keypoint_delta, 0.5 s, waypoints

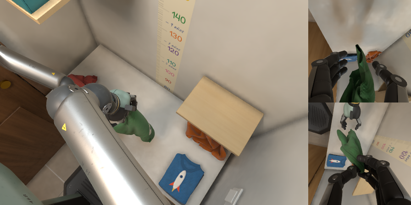R -85 632 219, 19 95 25, 19 -28 94, 0, tips 0 -4 142, 23 2 144, 0 12 148, -23 1 144. L -165 971 279, 64 73 -22, 49 -17 86, 62, tips 0 41 145, 23 -39 146, 0 -38 147, -23 -38 146. Base. Camera 1176, 1 94 35, 100 -1 0

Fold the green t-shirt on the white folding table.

R499500499501499501501499501t500506497i500501500m500489496 L513508492498500498503499506t500498500i500501500m500501500r500501500 B500500500
